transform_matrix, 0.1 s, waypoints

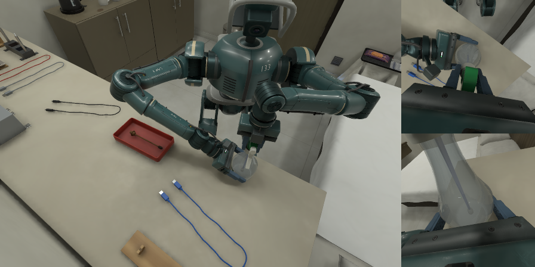R 423 4 36, 24 85 -47, 96 -28 -2, 90. L 421 -2 168, 0 0 -100, 19 98 0, 33. Base. Camera 815 -160 704, -63 -1 -77, -5 100 3
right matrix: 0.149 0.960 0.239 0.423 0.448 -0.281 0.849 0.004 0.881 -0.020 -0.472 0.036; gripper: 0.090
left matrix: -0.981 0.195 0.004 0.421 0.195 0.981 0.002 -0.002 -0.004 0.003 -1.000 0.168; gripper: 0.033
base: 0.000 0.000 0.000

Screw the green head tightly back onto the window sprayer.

right matrix: 0.136 0.962 0.237 0.423 0.455 -0.273 0.848 0.004 0.880 -0.008 -0.475 0.036; gripper: 0.101
left matrix: -0.985 0.175 -0.003 0.422 0.175 0.985 0.007 -0.002 0.004 0.006 -1.000 0.167; gripper: 0.000
base: 0.001 0.000 0.001
